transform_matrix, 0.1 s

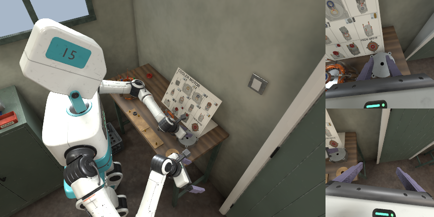R 490 -297 1021, 61 2 -79, 4 -100 0, 128. L 596 32 877, 62 20 -76, 30 -95 -1, 46. Camera 243 -632 1891, 19 65 -73, 96 -28 0
right matrix: 0.793 0.043 0.607 0.490 0.036 -0.999 0.024 -0.297 0.608 0.003 -0.794 1.021; gripper: 0.128
left matrix: 0.727 0.302 0.617 0.596 0.226 -0.953 0.201 0.032 0.648 -0.007 -0.761 0.877; gripper: 0.046

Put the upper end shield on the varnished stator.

right matrix: 0.793 0.045 0.608 0.490 0.037 -0.999 0.026 -0.297 0.608 0.002 -0.794 1.021
left matrix: 0.720 0.335 0.607 0.600 0.257 -0.942 0.216 0.027 0.645 0.001 -0.765 0.855; gripper: 0.086
